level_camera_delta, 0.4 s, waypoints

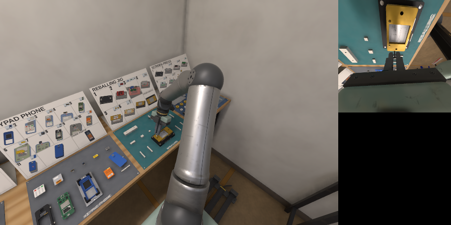R -70 634 535, -25 91 -33, 80 0 -60, 7. Base. Camera 706, 0 67 75, 100 0 0

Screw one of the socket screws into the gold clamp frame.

R505505497491498507493
